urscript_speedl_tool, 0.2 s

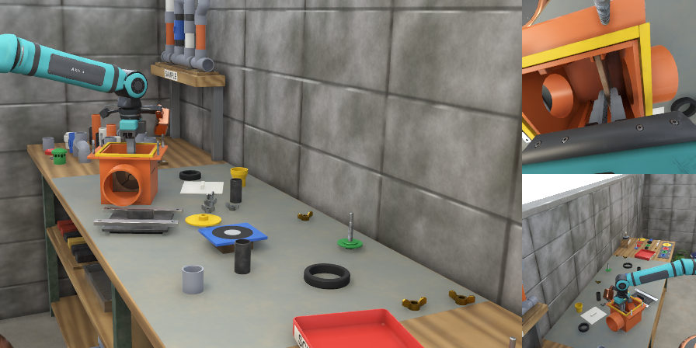R -389 429 1927, 0 100 0, -2 0 100, 8. Camera 547, 1 24 97, 100 -2 0

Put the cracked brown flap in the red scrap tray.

speedl(in_tool([-0.001, -0.002, -0.002, 0.00, 0.00, 0.00]), a=5)
rq_move(254)
